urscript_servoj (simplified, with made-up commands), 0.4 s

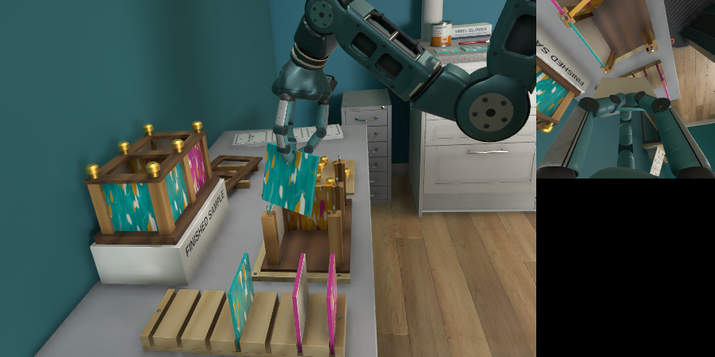R joints -55 10 120 -13 -96 -136, 296 329 251, -16 24 -96, -97 -21 11, 2, tips 0 -7 151, 6 3 151, -12 7 153. Torso joints 833. Base. Camera -408 473 525, 91 -12 -40, -18 -98 -11
servoj([-0.9538, 0.1774, 2.0982, -0.2316, -1.6691, -2.3806])
rq_move(252)
set_thumb([0.000, -0.007, 0.151])
set_index([0.006, 0.003, 0.151])
set_middle([-0.012, 0.007, 0.153])
set_torso([0.833])
set_base([0.000, 0.000, 0.0000])

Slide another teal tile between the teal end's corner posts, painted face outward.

servoj([-0.9650, 0.1785, 2.1065, -0.1468, -1.5774, -2.8473])
rq_move(227)
set_thumb([0.000, 0.012, 0.139])
set_index([-0.017, -0.010, 0.133])
set_middle([0.016, -0.009, 0.132])
